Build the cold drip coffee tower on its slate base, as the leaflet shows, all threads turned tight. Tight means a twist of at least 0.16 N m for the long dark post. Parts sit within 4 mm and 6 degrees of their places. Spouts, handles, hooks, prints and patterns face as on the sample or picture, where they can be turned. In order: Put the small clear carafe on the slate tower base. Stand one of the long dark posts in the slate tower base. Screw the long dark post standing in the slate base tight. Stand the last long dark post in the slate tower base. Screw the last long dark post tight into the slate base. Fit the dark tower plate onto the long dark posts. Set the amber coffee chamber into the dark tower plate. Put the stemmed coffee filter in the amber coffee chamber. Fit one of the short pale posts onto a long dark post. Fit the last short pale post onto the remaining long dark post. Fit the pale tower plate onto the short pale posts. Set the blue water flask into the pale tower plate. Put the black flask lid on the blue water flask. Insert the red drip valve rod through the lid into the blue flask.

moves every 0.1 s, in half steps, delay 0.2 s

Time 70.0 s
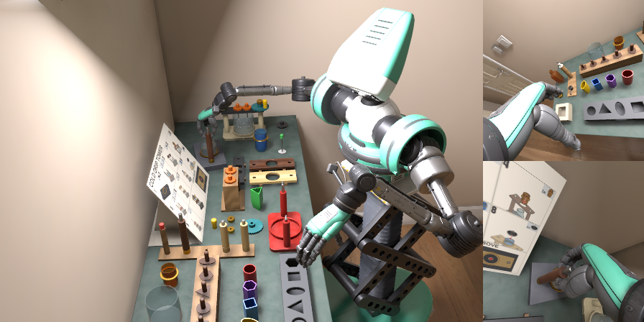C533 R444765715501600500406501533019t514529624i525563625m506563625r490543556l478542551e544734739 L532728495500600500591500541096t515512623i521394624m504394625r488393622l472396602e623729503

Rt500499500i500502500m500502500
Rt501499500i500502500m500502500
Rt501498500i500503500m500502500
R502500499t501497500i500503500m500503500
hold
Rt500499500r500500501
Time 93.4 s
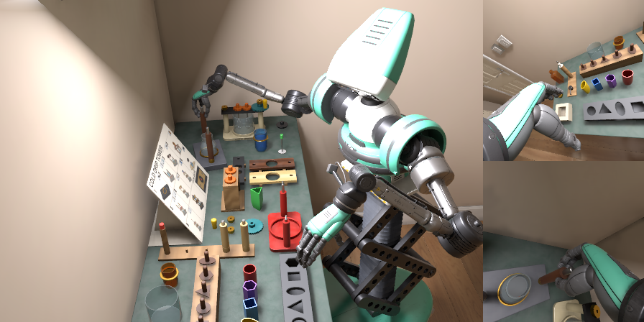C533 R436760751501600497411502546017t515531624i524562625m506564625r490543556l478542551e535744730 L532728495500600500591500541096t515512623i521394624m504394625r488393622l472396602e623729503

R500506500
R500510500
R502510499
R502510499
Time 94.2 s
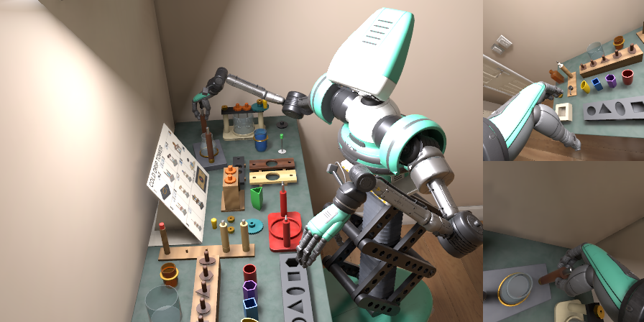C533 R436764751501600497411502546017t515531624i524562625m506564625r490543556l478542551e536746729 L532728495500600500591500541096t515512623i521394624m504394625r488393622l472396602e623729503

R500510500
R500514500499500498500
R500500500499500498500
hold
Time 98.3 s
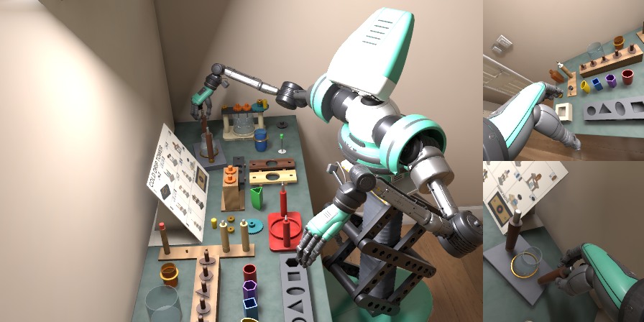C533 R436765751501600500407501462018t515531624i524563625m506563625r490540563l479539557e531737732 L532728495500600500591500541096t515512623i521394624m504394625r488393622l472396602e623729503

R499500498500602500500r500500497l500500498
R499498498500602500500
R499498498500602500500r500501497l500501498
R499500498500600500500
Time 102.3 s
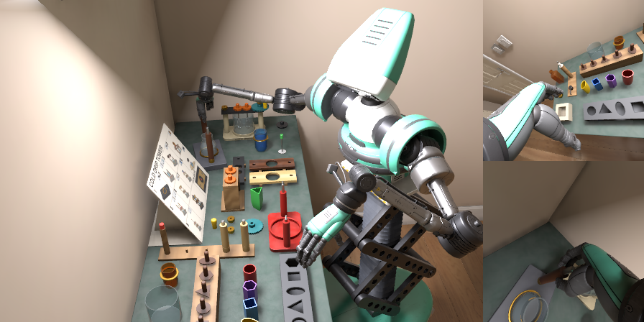C533 R436765751500600499497501600017t515531624i524564625m506563624r490542557l478542552e518738721 L532728495500600500591500541096t515512623i521394624m504394625r488393622l472396602e623729503

R501498502498476501500t500499500i500501500m500502500
R502500501500426500500t500499500i500502500m500502500
R502498501500400500500t500499500i500503500m500503500
R501496498498394501500t500499499m500502500
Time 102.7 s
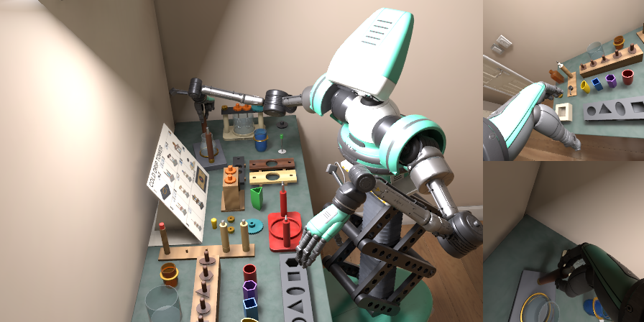C533 R436765751500600499503501600021t515529624i524565625m506565625r491541557l478541552e521738724 L532728495500600500591500541096t515512623i521394624m504394625r488393622l472396602e623729503

R499496498498394501500i500501500
R499498498500392500500t500499500r500500502l501500501
R500498500500392500500t500498500i500501500m500501500r500498503l500500502
R501498502498394501500r499499505l501498503
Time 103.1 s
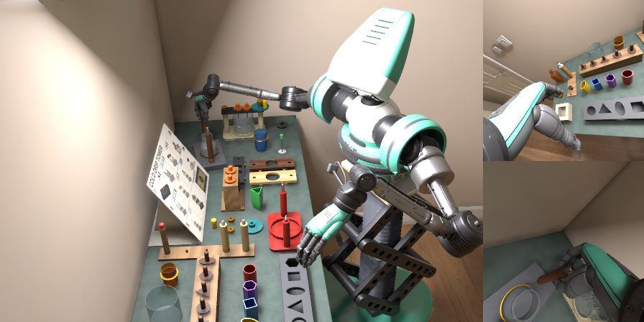C533 R437765751501600500433501574025t515527623i524567625m506567625r491541557l478541552e536741732 L532728495500600500591500541096t515512623i521394624m504394625r488393622l472396602e623729503

R501500502498394501500t500498500l500499505
R499500502499394502500t500500501i500499500m501500501r499501506l501499505
R498498501499398502500t500503501i500496500m501496501
R498498499498402501500i500496500r500500503
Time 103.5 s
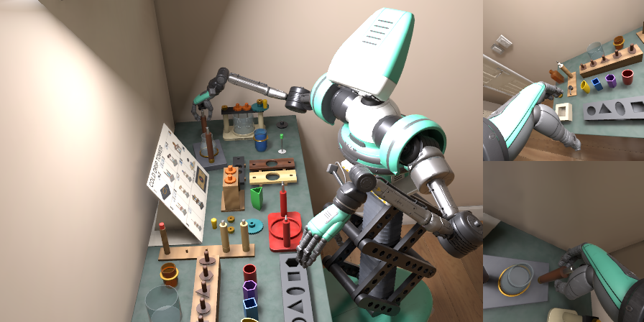C533 R437765751501600500400501504028t515525624i524568625m506568625r490540562l478539557e538740734 L532728495500600500591500541096t515512623i521394624m504394625r488393622l472396602e623729503

R501496502498430501500t500505500i500495500m500494500
R501494504499470502500t500503499i500499500m500498499
R502498501500496500500t501509498i499497499m500496498r500500499l500500499
R502498501500508500500t501514496i499494498m499493497r500500497l500500497
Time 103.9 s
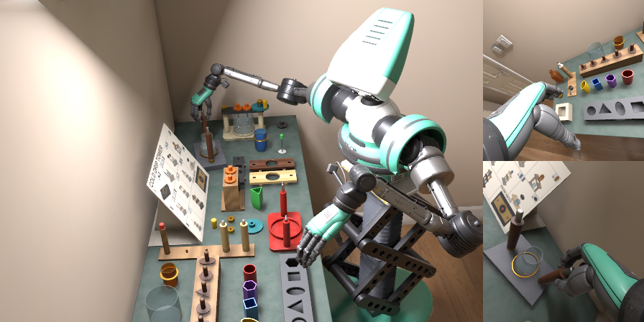C533 R436765751501600500413501450021t515528625i524564625m507564626r490540566l479539559e530731733 L532728495500600500591500541096t515512623i521394624m504394625r488393622l472396602e623729503

R500500500500534500500t501516495i499492497m499492496
R499500498500570500500t501516495i499491497m499490496r500500497l501500497
R502498499502594499500r500500497l501501497
R502498499502600501500
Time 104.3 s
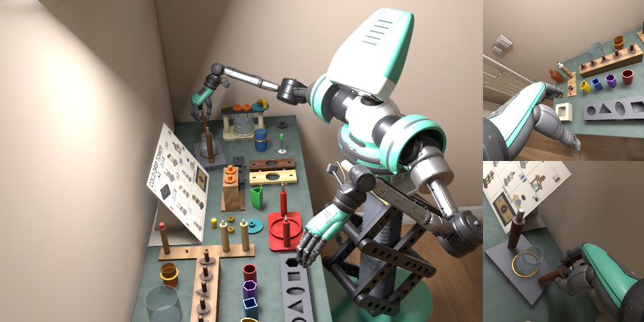C533 R437765751501600500407501463017t515531624i524563625m506563625r490540563l479539557e535736734 L532728495500600500591500541096t515512623i521394624m504394625r488393622l472396602e623729503

R499498498501602502500i498492498r500500497l500500498
R499498498501602502500r500501497l500500498
R500498500500600500500
R500498500500600500500
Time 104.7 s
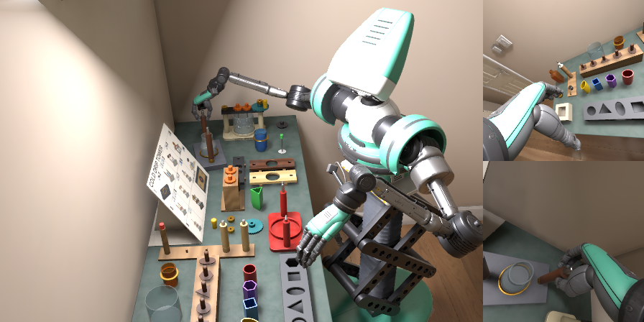C533 R437765751500600500407500536017t515531624i524563625m506563625r490540560l479540554e540741734 L532728495500600500591500541096t515512623i521394624m504394625r488393622l472396602e623729503

R500498500501600502500r500501498l500501499
R500498500501596502500e440474476
R501498502500592500500
R501498502500592500500r500501499l500501499
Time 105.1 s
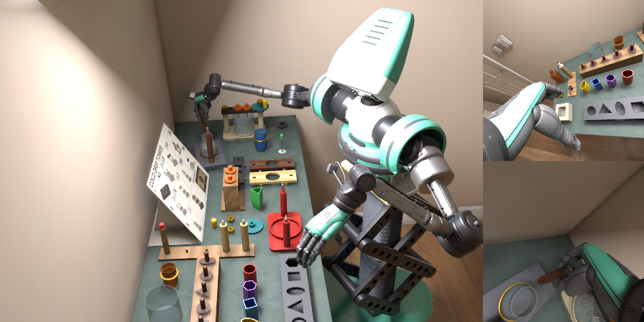C533 R436765751500600500455500589017t515531624i524563625m506563625r490541557l479540552e530736731 L532728495500600500591500541096t515512623i521394624m504394625r488393622l472396602e623729503

R502498499500580500500
R502496499502546499500
R502496499
hold
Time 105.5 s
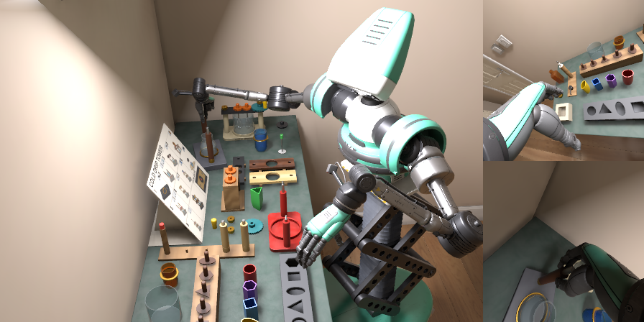C533 R436765751500600500514501599017t515531624i524563625m506563625r490542556l478542551e517734721 L532728495500600500591500541096t515512623i521394624m504394625r488393622l472396602e623729503

hold
R500496500498502501500t500511497i499495498m500495498r500501500
R500496500498500501500t500503500i500499500m500499500r500501500
R501496502498466501500t500499500i500501500m500501500r500499500
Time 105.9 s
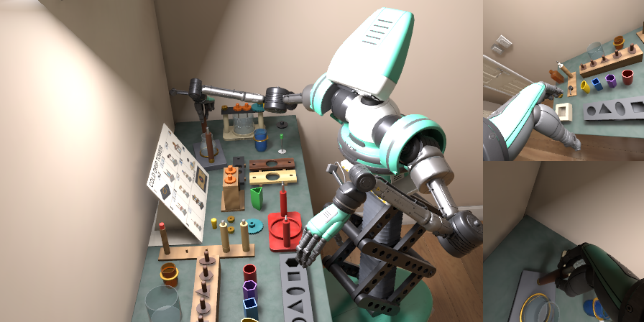C533 R436765751500600500517500599017t515531624i524563625m506563625r490542556l478542551e516734720 L532728495500600500591500541096t515512623i521394624m504394625r488393622l472396602e623729503

R502498499498426501500t500499500i500501500m500501500r500499500e564516554
R502498499500404500500t500499500i500502500m500502500e578522556
R502498499500398500500t500498500i500503500m500503500
R499498498498396501500t500497500i500503500m500504500
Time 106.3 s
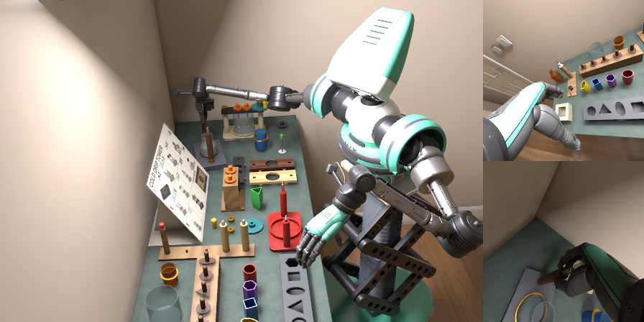C533 R436765751500600499493501600021t516528625i524564625m506564625r490542556l478542551e522735726 L532728495500600500591500541096t515512623i521394624m504394625r488393622l472396602e623729503

R499498498498396501500r500500501l500499501
R501500502500396500500r500498503
R501500502500396500500r500499506l501498505
R501500502498394501500m501501500l501499504
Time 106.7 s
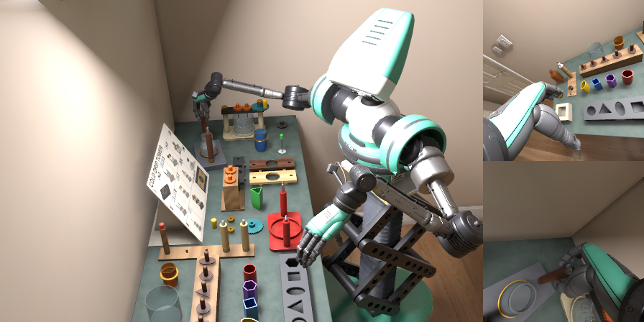C533 R437765751501600499419501559027t515526625i524568625m506568625r491542557l478541551e538741733 L532728495500600500591500541096t515512623i521394624m504394625r488393622l472396602e623730503

R501500502498394501500t500502500i500499500m501499500r499500507l501499507
R501500502498402501500t500506500i500495500m501495500
R498500501500410500500m500495500
R498498501500424500500t500505500i500495500m500495500
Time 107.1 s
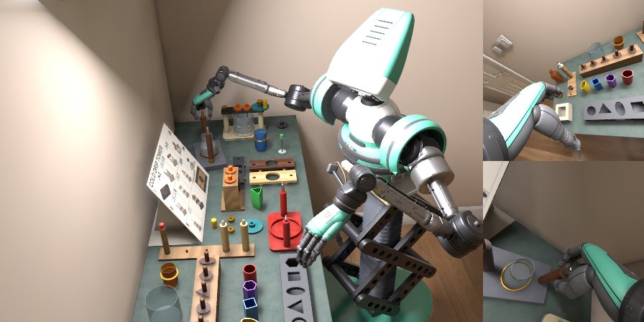C533 R437765751501600500401501486026t515526625i524568625m506568625r490540565l479539558e536737734 L532728495500600500591500541096t515512623i521394624m504394625r488393622l472396602e623730503

R501496502499458502500t500505498i499499499m500499499r500500499
R502498501499490502500t500511496i499497499m500497498r500500497l500500498
R502500501500506500500t501517494i499493498m499494497
R500498500502520499500i499492498r500500497l501500497
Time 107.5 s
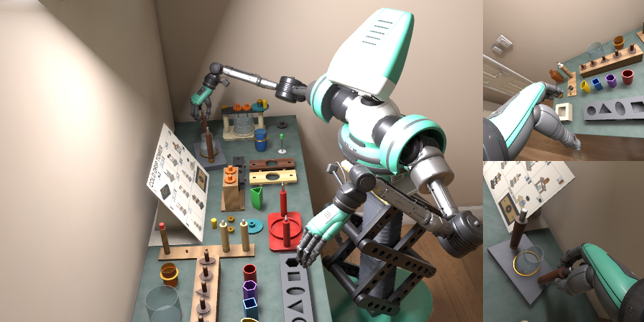C533 R436765751500600500416500446020t516530625i524564625m507564625r490540566l479539560e530730733 L532728495500600500591500541096t515512623i521394624m504394625r488393622l472396602e623730503

R499500498502552499500i499491497m499492497r500500497
R499498498500582500500l501501497
R502498499500598500500r500500497
R500498500501600502500t502516495l500500498
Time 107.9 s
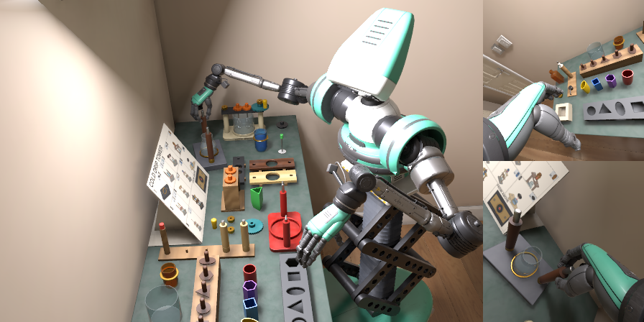C533 R437765751501600500404501470017t515531624i524563625m506563625r490540562l479539556e536736735 L532728495500600500591500541096t515512623i521394624m504394625r488393622l472396602e623729503

R499498498501600502500r500501497l500500498
R499498498500602500500
R498498499500602500500r500501497l500501498
R499498498502600499500
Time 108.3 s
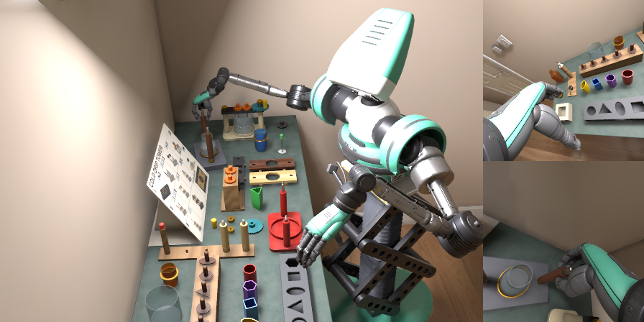C533 R437765751501600500406501534017t514531624i524563625m505563625r490540559l479540554e540740735 L532728495500600500591500541096t515512623i521394624m504394625r488393622l472396602e623729503

R499498498500594500500
R498498501500590500500t504515496r500501499l500501499
R501498502500590500500e428488457
R501498504500590500500
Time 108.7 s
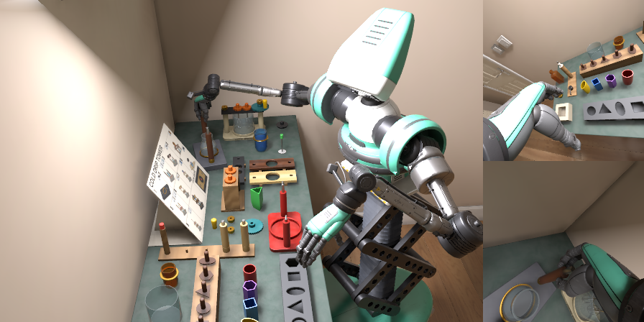C533 R436765751500600499459501591017t513531624i524563625m505563625r490541557l478541552e529734732 L532728495500600500591500541096t515512623i521394624m504394625r488393622l472396602e623729503

R500496500500572500500t501508498i499496499m500497499
R500496500501542498500t499501500i500501500m500501500r500499500
R501498502499500498500t499499500i500501500m500501500e498490501
R503498503500454500500t500499500i500502500m500502500e544488547
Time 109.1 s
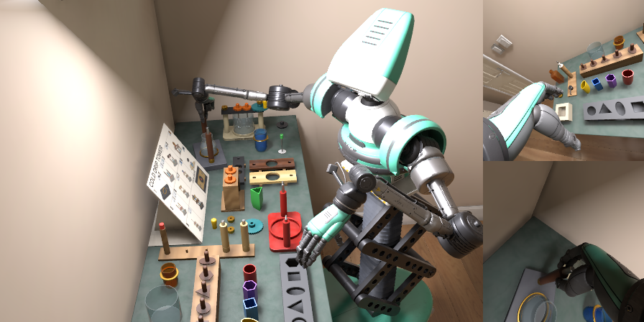C533 R436765751499600499515501599018t514531624i524563625m505563625r490542556l478542551e516734721 L532728495500600500591500541096t515512623i521394624m504394625r488393622l472396602e622730503

R502500501500426500500t501499500i500502500m500502500e569498561
R501502498499412498500t500499499i500503500m500503500e568518546
R499500498498408499500t500499499
R502500499498404499500t500498500r500500502l500499501
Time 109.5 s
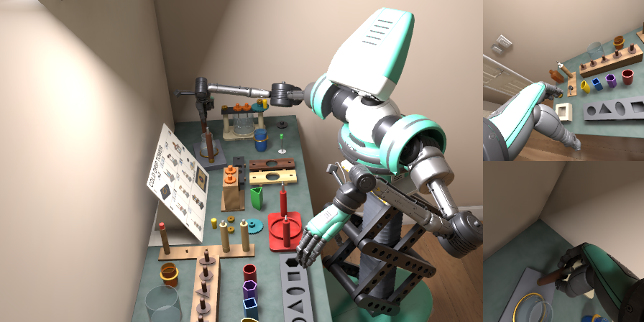C533 R436765751500600500480500598023t514528624i524566625m505566625r490541556l478542551e528734731 L532728495500600500591500541096t515512623i521394624m504394625r488393622l472396602e623730503

R502498501500400500500t501498500i500501500r500500504l501498503
R503500503500396500500m501501500r500501505l501497504
R501500504500396500500t501499500i499501500r500499505l501499505
R501500502498396501500r500499504
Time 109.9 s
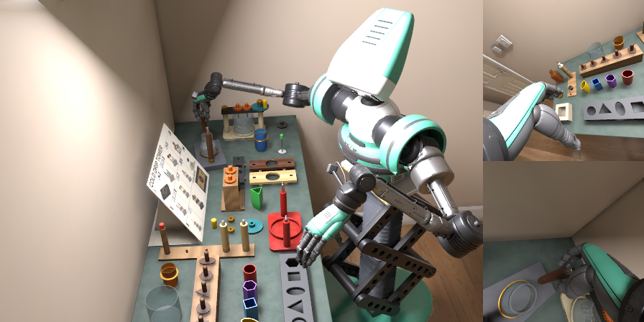C533 R436765751501600500419501559027t514526624i524568625m505568625r490541559l478540553e539739734 L532728495500600500591500541096t515512623i521394624m504394625r488393622l472396602e623730503

R501500502498396501500m500499500r500499504l500500504
R501498502500402500500t501504500i500497500m500496500
R500500500500410500500m500496500
R500498500500424500500m500496500
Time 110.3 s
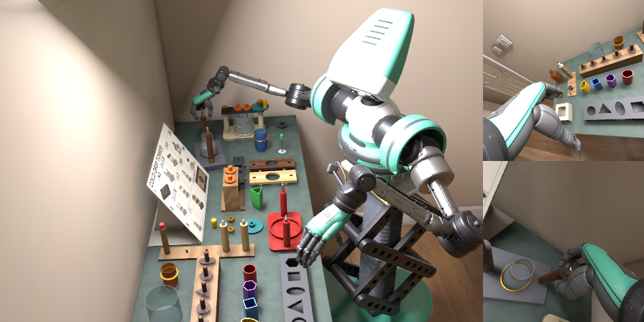C533 R437765751501600500401501487027t514526624i523568625m506568625r490540565l479539558e536736735 L532728495500600500591500541096t515512623i521394624m504394625r488393622l472396602e623730503

R501496502500456500500t500503500i500497500m500496500
R501498502500488500500t500498500i500497500m500501500
R500500500500504500500i500496501m500501500
R502500499500518500500t500504499i499500500m500497499
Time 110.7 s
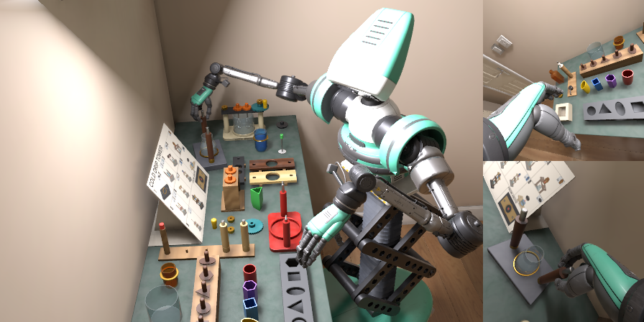C533 R436765751501600500416501446021t515529624i524565625m506564626r490540566l479539559e530728734 L532728495500600500591500541096t515512623i521394624m504394625r488393622l472396602e623729503

R502502499500548500500t501511498i499497499m500493498r500501498l500501498
R502502499500576500500m500494498r500500497l501500497
R502500501501592502500t501510498i500496499m500494498l501501497
R500500500501600502500t501511497i499495498m500493497r500500497l501501497
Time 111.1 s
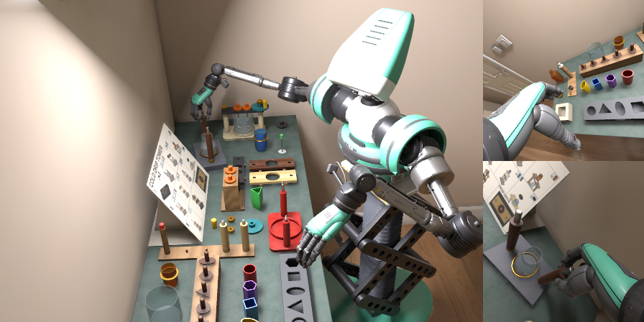C533 R437765751501600500405501468019t515530624i523564625m506564625r490540564l479539558e536735735 L532728495500600500591500541096t515512623i521394624m504394625r488393622l472396602e623729503

R499500498500602500500t501512496i499494498m499492497r500500497
R499500498500600500500t501514496i499493498m499491497l500500498
R499500498502600499500r500500497l500500498
R499500498502600499500l500500498
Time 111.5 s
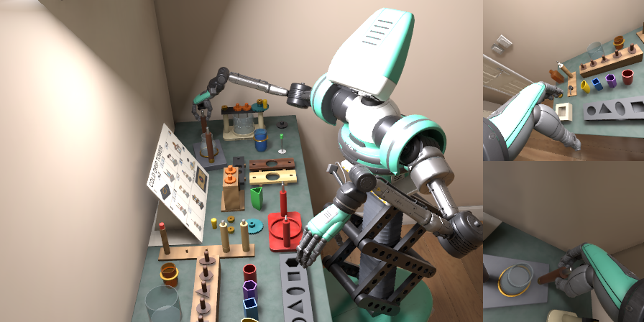C533 R437765751501600499408501539018t515531624i523564625m506564625r491540561l479540555e540738735 L532728495500600500591500541096t515512623i521394624m504394625r488393622l472396602e623729503

R500500500501594502500m500491496r499501497l500501498
R500500500501584502500
R501500502500578500500e441482470
R501498504500578500500t502513496r500501499l500501499
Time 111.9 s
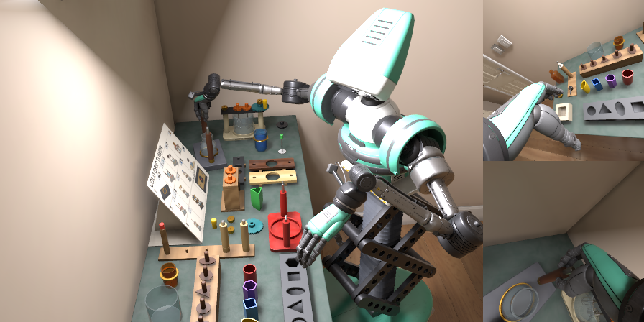C533 R436765751500600500455500589017t515531624i524564625m506564625r490541558l479541552e531731734 L532728495500600500591500541096t515512623i521394624m504394625r488393622l472396602e623729503

R501498502500578500500t501510497i499495499m500493498
R499498498500558500500t500505499i500498499m500497499
R499498498500530500500t500501500i500501500m500501500r500499500l500499501
R500498500500492500500t500499500i500501500m500502500e507494508
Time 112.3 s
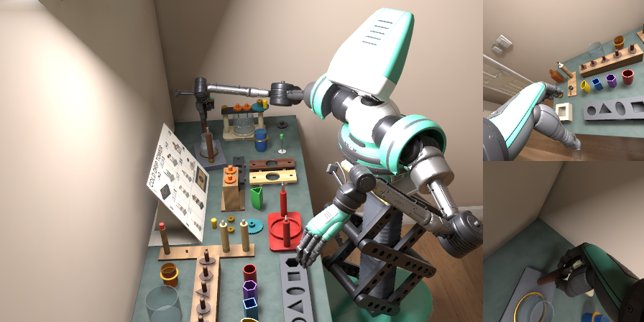C533 R436765751500600499510501599018t516530624i524563625m506563625r490542557l478542551e517732723 L532728495500600500591500541096t515512623i521394624m504394625r488393622l472396602e623729503

R501500502500454500500t500499500i500502500m500502500e546486547
R502500501500432500500t500498500i500503500m500502500
R501500498500426500500t500498500i500503500m500503500e562490552
R499498496498426501500t500499499e554516532
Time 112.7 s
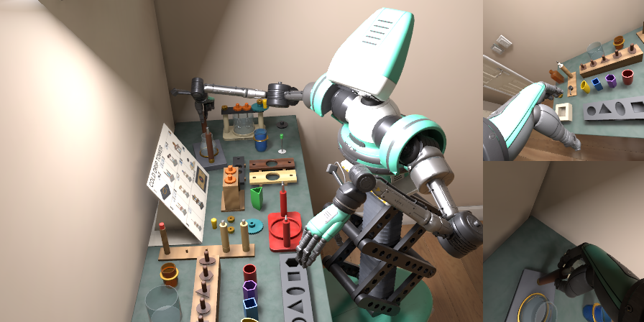C533 R436765751500600500496500600023t515527624i524565625m506565625r490541557l478541552e524729730 L532728495500600500591500541096t515512623i521394624m504394625r488393622l472396602e623729503

R499498498498428501500t500499500m500502500r500500502l501500501
R500498500500418500500i500501500l501498503
R500498500500404500500t500499500m500501500r500500505l501499505
R501498502498398501500t500499500
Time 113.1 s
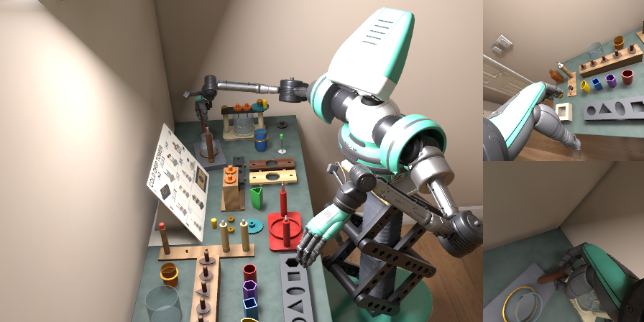C533 R436765751500600499451501587027t515526624i524568625m506568625r490540557l478541552e533732734 L532728495500600500591500541096t515512623i521394624m504394625r488393622l472396602e623729503

R501498504500396500500l500500503
R501500504500394500500r500500502
R501500502500394500500t500501500i500499500m500498500r500500504l500499502
R500498500498404501500t500504500i500496500m500495500
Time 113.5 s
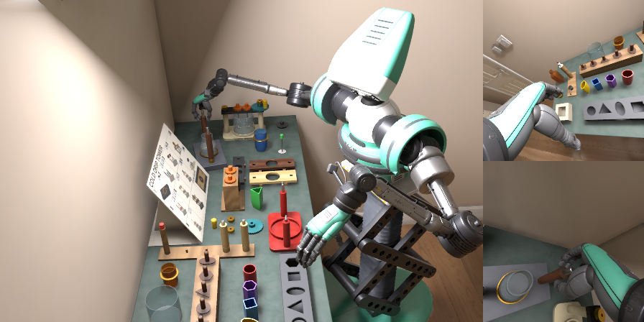C533 R437765751501600500403501523028t515525624i524568625m506569625r490540562l479539557e540738736 L532728495500600500591500541096t515512623i521394624m504394625r488393622l472396602e623729503

R499500498498414501500i500496500m500495500
R500498500500428500500t500504500i500496500m500495500
R501496504501458502500t500503500i500496500m500500499
Rt500504499i499499500m500498499
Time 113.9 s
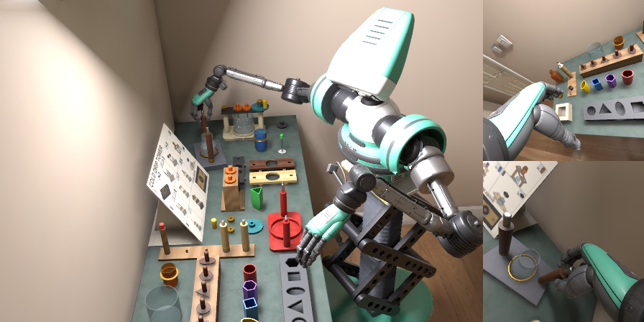C533 R436765751501600500410501456022t515528624i524565625m506565626r490540566l478539559e531729735 L532728495500600500591500541096t515512623i521394624m504394625r488393622l472396602e623729503

R502500499500498500500t500509498i499496499m500495498r500500497l501501498
Rt500510497i499495498m500494498
Rt501510497i499493498m500493498r500500497l501501497
Rr500500497
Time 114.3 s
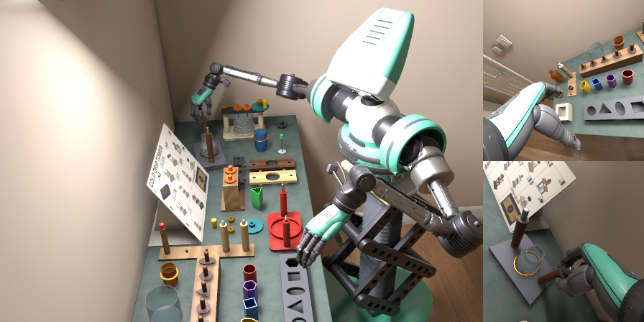C533 R436765751500600500416501445019t515530624i524564626m506564625r490540565l479539558e530727735 L532728495500600500591500541096t515512623i521394624m504394625r488393622l472396602e623729503

Rr500500497l500500498
R500500500500504500500r500500497l500500498
R501500498500510500500r500500497l500500498
R501502496500534500500
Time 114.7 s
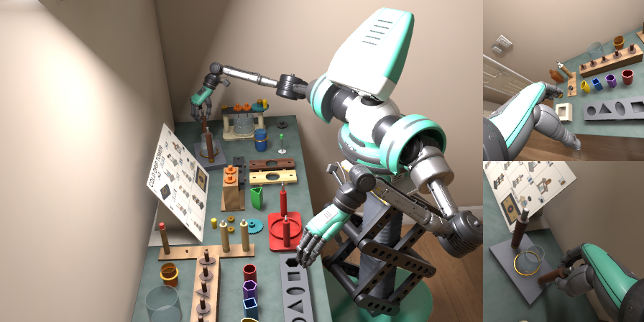C533 R436765751501600500416501446018t515530624i524563625m507563625r490540561l479540555e530728735 L532728495500600500591500541096t515512623i521394624m504394625r488393622l472396602e623729503

R499502498500568500500t501511497m499494498r500501497l500501498
R502500499501590502500t502514496m499493497l500501498
R502500499501600502500t503516496i499494498m499492497
R499500498501602502500i499493498r499501499l500501499
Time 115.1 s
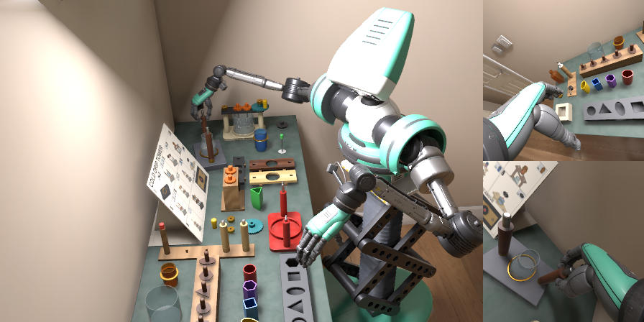C533 R436765751501600500403501478018t514530624i523562625m506563625r490541558l479540553e536732736 L532728495500600500591500541096t515512623i521394624m504394625r488393622l472396602e623729503

R499500498500602500500m500491497l500501499
R499500498500602500500r500501499
R499500498502602499500r500501499
R499500498502592499500
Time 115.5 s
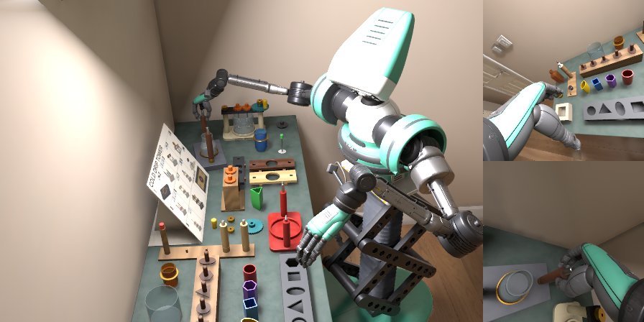C533 R437765751500600499418501557017t515531624i524563625m506563625r490542556l478542551e540736736 L532728495500600500591500541096t515512623i521394624m504394625r488393622l472396602e623729503

R499500498502574499500e459448496
R500500500500562500500
R501500502500560500500
R501500504500562500500e448518459
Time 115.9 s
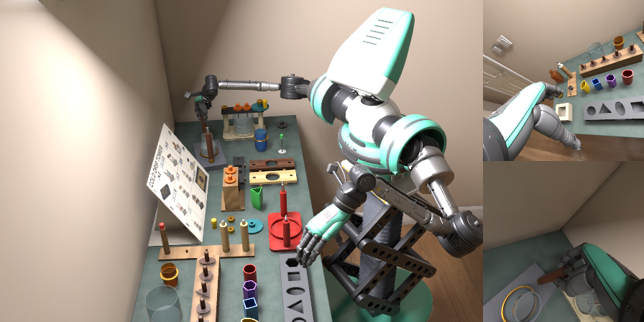C533 R436765751500600500458500591017t514531624i524563625m506563625r490543556l478542551e533729736 L532728495500600500591500541096t515512623i521394624m504394625r488393622l472396602e623729503

R501500502500564500500
R500500500502562499500t502511497i499495498m500495498
R499500498502546499500t501504499i500498499m500498499
R500498500502522499500t500499500i500501500m500501500
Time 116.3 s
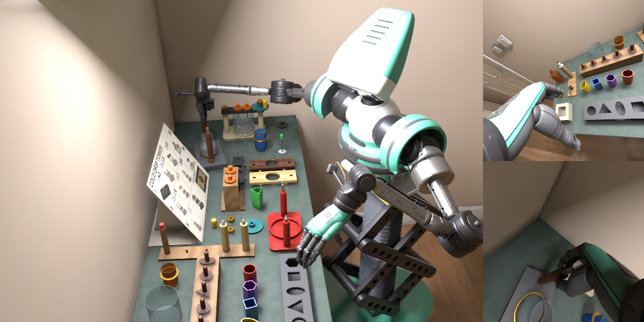C533 R436765751500600499503501600017t515530624i524563625m506562625r490543556l478542551e522730728 L532728495500600500591500541096t515512623i521394624m504394625r488393622l472396602e623729503

R501500502500484500500i500501500m500501500e514492519
R501500502500450500500t500498500i500502500m500501500
R502500501500434500500t500498500i500502500m500502500
R502498499498436501500t500497500i500504500m500504500
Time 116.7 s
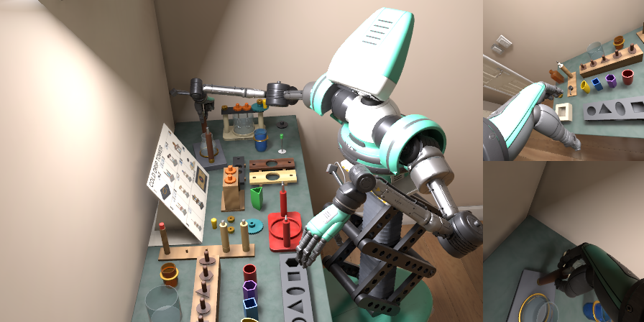C533 R436766751500600500501500600022t515528624i524564625m506564626r490543556l478542551e521729727 L532728495500600500591500541096t515512623i521394624m504394625r488393622l472396602e623729503

R498496494498442501500t500497500e547480538
R496496493500446500500t500498500e539518517
R499500498500448500500m500501500r500500503l500498504e536540510
R501500502498432501500r500499504l500499503
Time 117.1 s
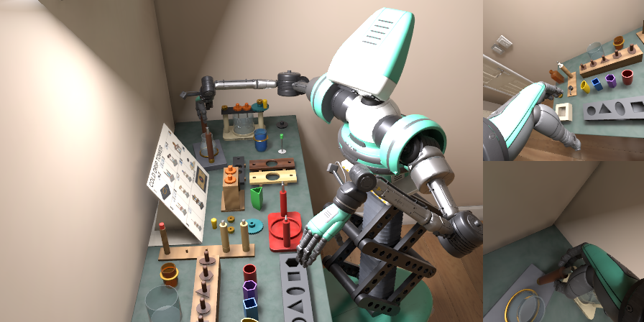C533 R436765750501600500458500591029t515524624i524568625m506568626r490543556l478542551e532726736 L532728495500600500591500541096t515512623i521394624m504394625r488393622l472396602e623729503

R502502501498410499500r500498507l501498506
R501496504500398500500t500501500r500499504l501500503
R501498504501396502500r500500503l500500503
R501500502500394500500r500500502l500500502
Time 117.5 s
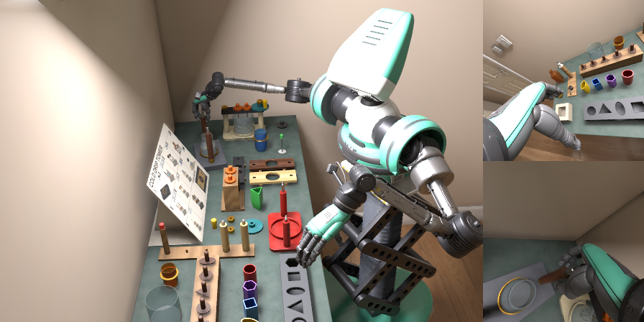C533 R436765751501600500413501550029t515524624i524568625m506568626r490541562l479540557e540736737 L532728495500600500591500541096t515512623i521394624m504394625r488393622l472396602e622730503

R500500500500394500500t500502500i500499500m500498500r500499503l501499503
R500498500500404500500t500505500i500496500m500494500l501499502
R500500500500416500500
R500498500498428501500t500505500i500496500m500495500r500500501
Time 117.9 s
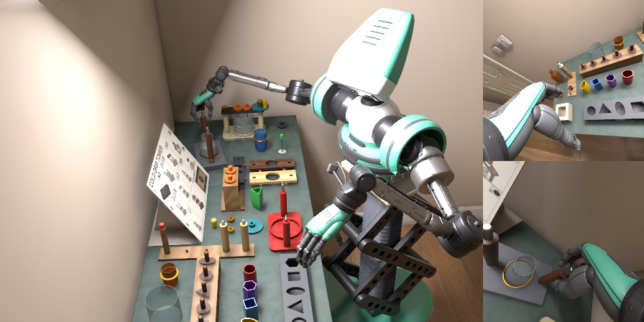C533 R436766751501600500403501477025t515527624i524567625m506566626r490540565l479539559e538734736 L532728495500600500591500541096t515512623i521394624m504394625r488393622l472396602e623730503

R501496502499458502500t500501499i499500500m500499499
Rt500507498i499498499m500496498r500500499l500500499
R502500501500502500500t500514496i499496499m500494497r500500497l500500497
R502500499500514500500t500512497l501500497
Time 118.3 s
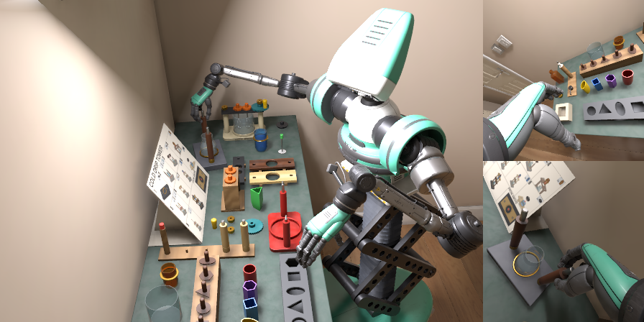C533 R436765751500600500415500447020t516529624i523564625m506564625r490540566l479539559e532727735 L532728495500600500591500541096t515512623i521394624m504394625r488393622l472396602e623730503

R499500498501546498500m500493498r500500497
R499500498502578499500r500500497l501501497
R500500500501596502500t501513496i500496498m499492497
R500500500501600502500t502515496i500495499r500500497l500500498
